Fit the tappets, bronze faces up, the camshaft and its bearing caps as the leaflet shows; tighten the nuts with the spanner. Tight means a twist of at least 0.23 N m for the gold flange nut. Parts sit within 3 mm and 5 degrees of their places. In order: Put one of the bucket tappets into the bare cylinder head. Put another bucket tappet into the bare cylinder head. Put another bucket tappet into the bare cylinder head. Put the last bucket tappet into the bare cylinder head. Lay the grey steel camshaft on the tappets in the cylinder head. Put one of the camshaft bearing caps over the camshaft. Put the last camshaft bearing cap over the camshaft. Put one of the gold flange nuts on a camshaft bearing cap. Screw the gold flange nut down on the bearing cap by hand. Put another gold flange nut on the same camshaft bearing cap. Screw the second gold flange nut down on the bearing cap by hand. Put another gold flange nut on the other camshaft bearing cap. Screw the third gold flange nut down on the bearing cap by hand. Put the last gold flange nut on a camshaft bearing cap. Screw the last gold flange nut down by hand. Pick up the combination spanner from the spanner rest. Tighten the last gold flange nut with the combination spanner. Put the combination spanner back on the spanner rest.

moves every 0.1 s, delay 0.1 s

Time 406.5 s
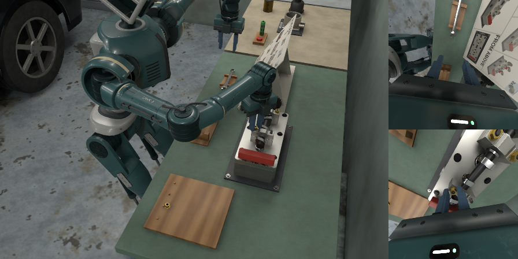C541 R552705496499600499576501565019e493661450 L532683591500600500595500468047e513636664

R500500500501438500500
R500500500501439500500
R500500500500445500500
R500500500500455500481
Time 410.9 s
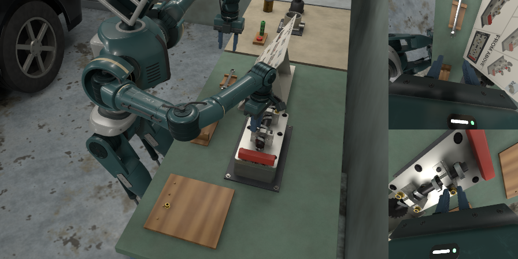C541 R552705496499600500461499408019e493660450 L532683591500600500595500468047e513637664

R500499500500438499500
R500499500501437500500
R500500500501438500500
R500501500501438500500
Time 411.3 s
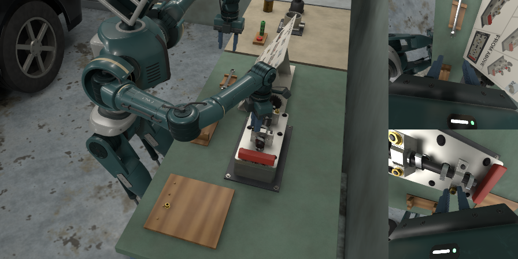C541 R552705496499600500547500412019e493661450 L532683591500600500595500468047e513637664

R500500500500438500500
R500500500500438500500
R500500500500438500500
R500500500501438500500
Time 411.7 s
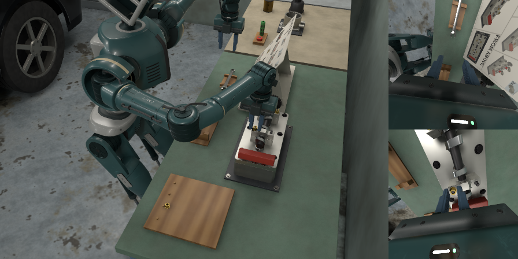C541 R552705496500600499600500492019e493661450 L532683591500600500595500468047e513637664

R500500500501438500500
R500500500500438500500
R500500500500438500500
R500500500500438500500
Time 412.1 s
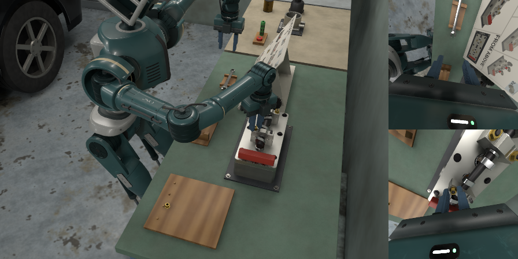C541 R552705496500600500569501573019e493662450 L532683591500600500595500468047e513637664

R500500500501438500500
R500499500501439500500e499496499
R500499500500445500500
R500500500500454500481
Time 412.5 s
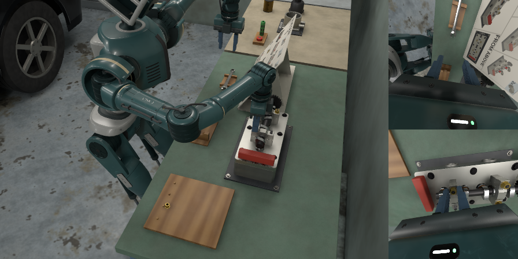C541 R552705496500600500493500600019e493661450 L532683591500600500595500468047e513637664

R500501500500472500500
R500500500500489500500
hold
hold
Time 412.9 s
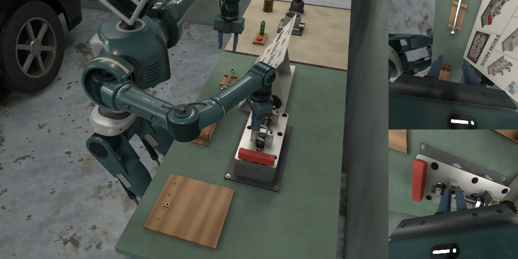C541 R552705496500600500476500597012e493661450 L532683591500600500595500468047e513637664

hold
R500500500500525500500
R500500500499550500500
R500500500499562500500
R500500500500562500500
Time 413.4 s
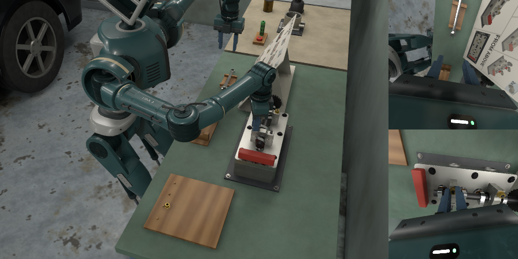C541 R552705496500600499521501598012e493661450 L532683591500600500595500468047e513637664

R500500500500562500500
R500500500500562500500
R500500500499562500500
R500500500499562500500
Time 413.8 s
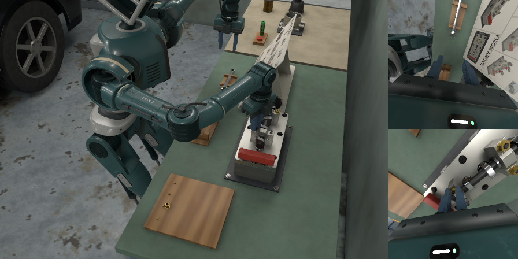C541 R552705496499600500594501535012e493661450 L532683591500600500595500468047e513637664

R500500500499562500500
R500500500500563500500
R500500500500563500500
R500500500499562500500
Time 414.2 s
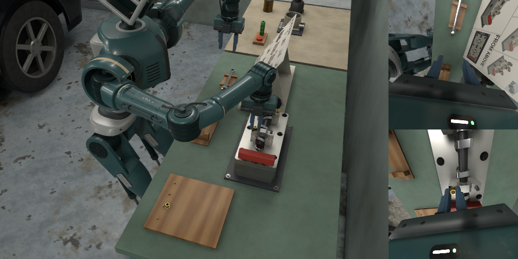C541 R552705496499600500591501458012e493661450 L532683591500600500595500468047e513637664

R500500500499562500500
R500500500499562500500
R500500500500562500500
R500500500499562500500
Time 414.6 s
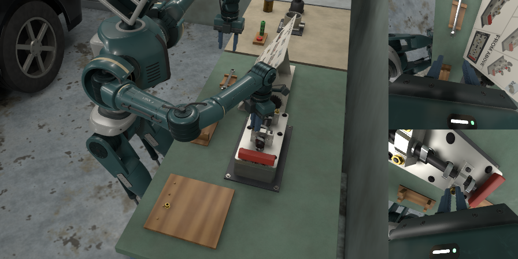C541 R552705496499600500514500401012e493661450 L532683591500600500595500468047e513637664

R500500500499562500500
R500500500499562500500e500496500
R500500500500562500500
R500500500499562500500
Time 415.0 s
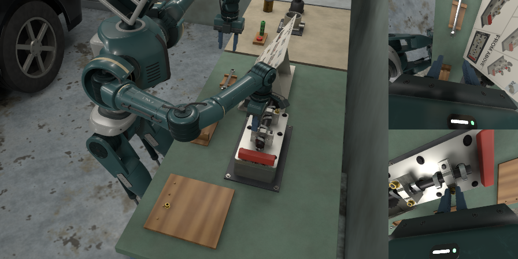C541 R552705496499600500440499420012e493660450 L532683591500600500595500468047e513636664

R500500500499563500500
R500500500499562500500
R500500500500555500500
R500500500500546500510
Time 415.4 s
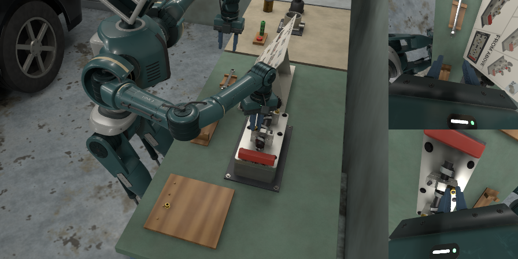C541 R552705496499600500400499496012e493660450 L532683591500600500595500468047e513636664

R500500500500527500507
R500500500500510500500
hold
R500500500500496500500
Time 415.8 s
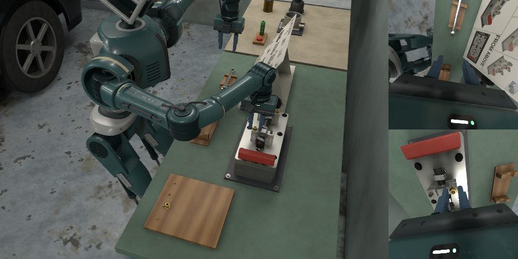C541 R552705496500600500404500528022e493660450 L532683591500600500595500468047e513636664

R500500500500475500500
R500500500500453500500
R500500500500440500500
R500500500500438500500
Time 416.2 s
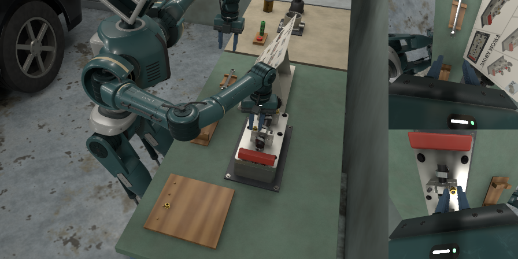C541 R552705496500600500401499484019e493660450 L532683591500600500595500468047e513636664

R500500500500438500500
R500500500501438500500
R500500500501437500500
R500500499500437500500
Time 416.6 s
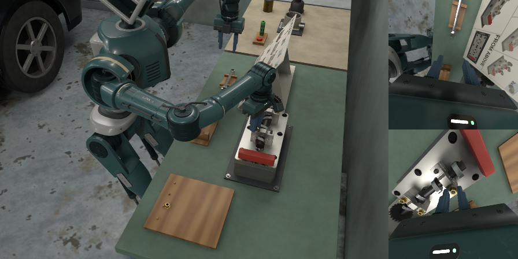C541 R552705496499600500451500413019e493661450 L532683591500600500595500468047e513636664

R500499500500438500500
R500499500501438500500
R500500500501438500500
R500501500500438500500
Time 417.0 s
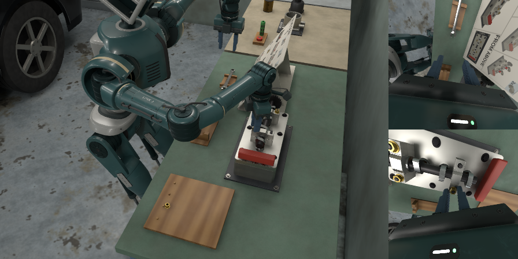C541 R552705496499600500537500407019e493661450 L532683591500600500595500468047e513636664

R500500500500438500500
R500499500501438500500
R500500500501438500500
R500500500501438500500
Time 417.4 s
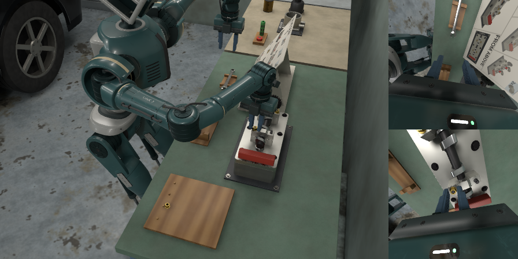C541 R552705496499600500596501470019e493661450 L532683591500600500595500468047e513636664

R500500500500438500500
R500500500500438500500
R500500500500438500500
R500500500501438500500
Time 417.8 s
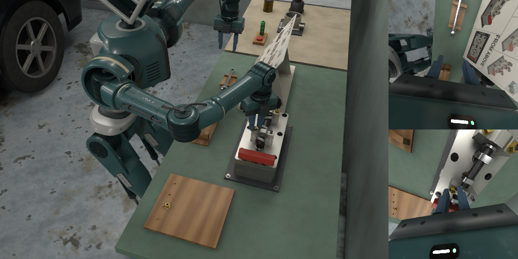C541 R552705496500600499576501565019e493661450 L532683591500600500595500468047e513636664

R500500500501438500500
R500500500500439500500
R500500500500445500500
R500499501500454500481
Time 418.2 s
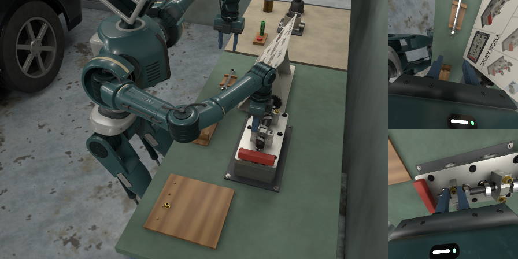C541 R552705496500600500510500599019e493661450 L532683591500600500595500468047e513636664

R500500500500472500500
R500500500
hold
R500500500500504500500
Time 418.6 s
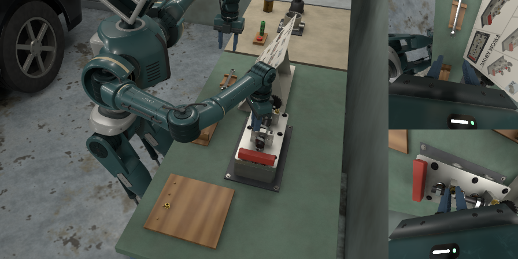C541 R552705496500600500476500597012e493661450 L532683591500600500595500468047e513636664

R500500500500525500500
R500500500500548500500
R500500500500559500500
R500500500500562500500
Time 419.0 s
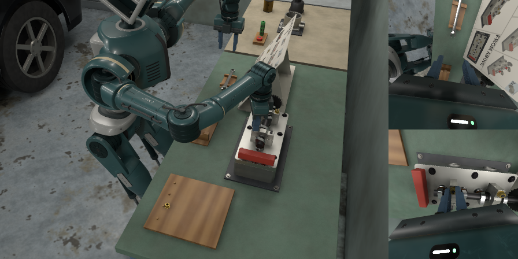C541 R552705496500600500521500598012e493661450 L532683591500600500595500468047e513636664

R500500500500562500500
R500500500499562500500e499495500
R500500500499562500500
R500500500500562500500
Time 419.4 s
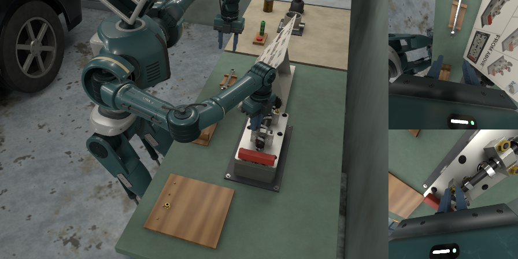C541 R552705496500600499589500545012e493660450 L532683591500600500595500468047e513638664

R500500500500562500500
R500500500500562500500
R500500500499562500500
R500500500499562500500
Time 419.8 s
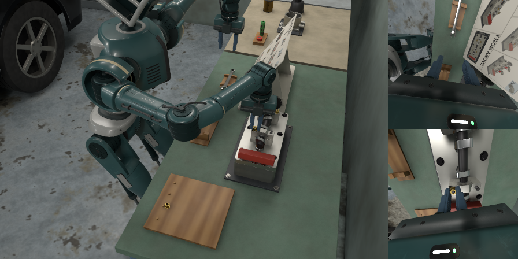C541 R552705496500600500586500449012e493660450 L532683591500600500595500468047e513638664

R500500500499562500500
R500500500500562500500
R500500500500562500500
R500500500499563500500
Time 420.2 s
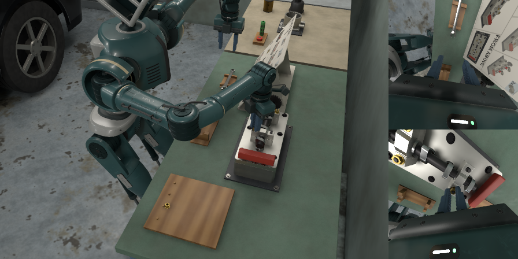C541 R552705496499600500525500403012e493660450 L532683591500600500595500468047e513638664

R500500500499562500500
R500500500499562500500
R500500500500562500500
R500500500500562500500
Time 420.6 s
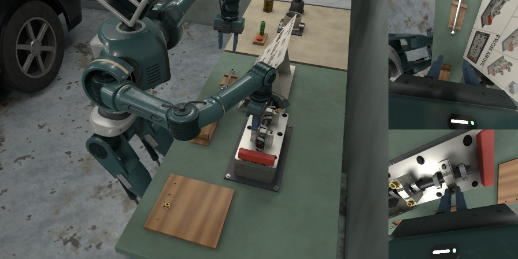C541 R552705496500600500432500427012e493660450 L532683591500600500595500468047e513638664

R500500500499562500500
R500500500499561500500
R500500500499555500500
R500500500500546500510
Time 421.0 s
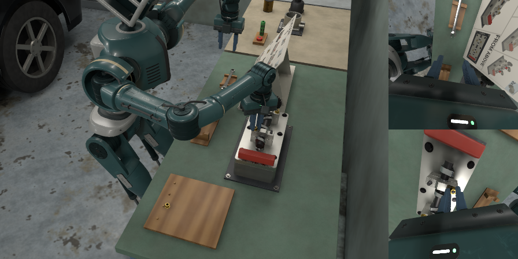C541 R552705496500600499400500495012e493659450 L532683591500600500595500468047e513638664

R500500500500528500507
hold
hold
hold
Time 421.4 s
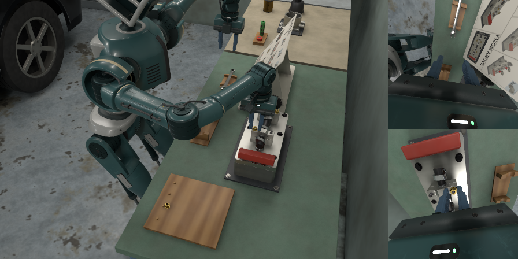C541 R552705496500600500404500528019e493659450 L532683591500600500595500468047e513638664

hold
R500500500500475500500
R500500500500451500500
R500500500501439500500
R500500500501438500500
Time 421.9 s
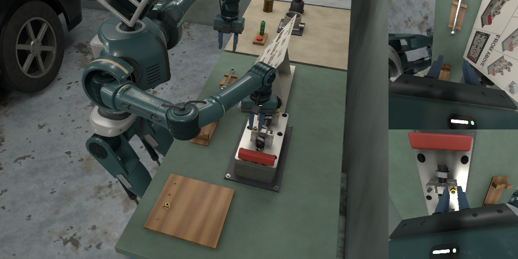C541 R552705496500600500401500484019e493660450 L532683591500600500595500468047e513638664

R500500499500438500500
R500500500500438500500
R500500500500438500500
R500500500500438500500
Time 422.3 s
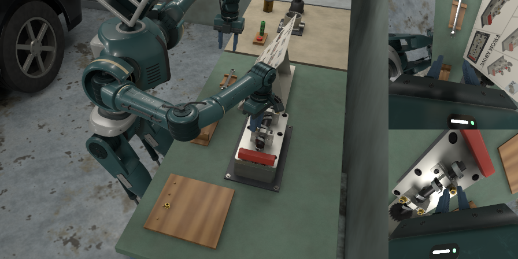C541 R552705496499600500451500413019e493660450 L532683591500600500595500468047e513638664

R500500500500438500500
R500500500501438500500
R500500500501438500500
R500500500501438500500
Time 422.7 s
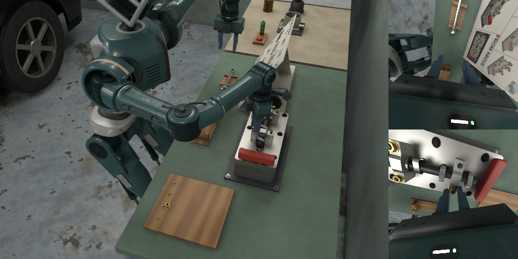C541 R552705496499600500537500407019e493661450 L532683591500600500595500468047e513638664

R500500500500438500500
R500500500500438500500
R500500500500438500500
R500500500501438500500
